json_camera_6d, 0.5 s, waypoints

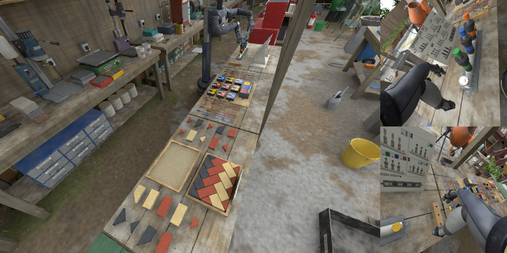R 614 -1015 1961, 5 69 72, 39 65 -65, 80, tips 15 -1 125, 24 94 125, 6 94 125, -10 41 66, -21 39 59. L 852 -1367 2281, 5 69 72, -24 -69 68, 80, tips 15 1 124, 24 -94 126, 6 -94 126, -10 -40 66, -21 -39 60. Base. Camera 959, -5 -69 -72
{"right": {"position": [0.614, -1.015, 1.961], "rotation": [0.921, -0.310, 0.236, 0.387, 0.651, -0.653], "gripper": 0.080, "thumb": [0.015, -0.001, 0.125], "index": [0.024, 0.094, 0.125], "middle": [0.006, 0.094, 0.125], "ring": [-0.010, 0.041, 0.066], "little": [-0.021, 0.039, 0.059]}, "left": {"position": [0.852, -1.367, 2.281], "rotation": [-0.968, 0.212, -0.133, -0.244, -0.688, 0.683], "gripper": 0.080, "thumb": [0.015, 0.001, 0.124], "index": [0.024, -0.094, 0.126], "middle": [0.006, -0.094, 0.126], "ring": [-0.010, -0.040, 0.066], "little": [-0.021, -0.039, 0.060]}, "base": [0.000, 0.000, 0.000]}

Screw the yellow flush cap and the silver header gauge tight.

{"done": true}
